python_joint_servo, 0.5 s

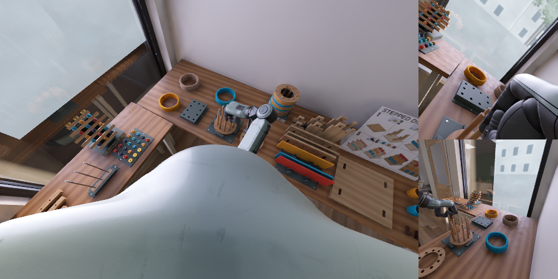R joints 27 14 99 52 -98 -67, 578 -54 992, 16 21 -97, 55 79 26, 0, tips 27 52 97, 23 57 149, 7 52 90, -14 49 80. Torso joints 754. Base. Head 5 64. Camera 86 6 1713, 44 4 -90, 9 -100 0
arm.servo_j([0.469, 0.246, 1.723, 0.903, -1.706, -1.178])
arm.gripper.move(0.000)
arm.move_thumb(0.027, 0.052, 0.097)
arm.move_index(0.023, 0.057, 0.149)
arm.move_middle(0.007, 0.052, 0.090)
arm.move_ring(-0.014, 0.049, 0.080)
torso.move(0.754)
base.move(0.000, 0.000, 0.000)
head.move(0.094, 1.119)

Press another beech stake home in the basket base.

arm.servo_j([0.462, 0.248, 1.716, 0.887, -1.707, -1.173])
arm.move_thumb(0.027, 0.053, 0.097)
arm.move_index(0.023, 0.059, 0.149)
arm.move_ring(-0.013, 0.049, 0.080)
torso.move(0.752)
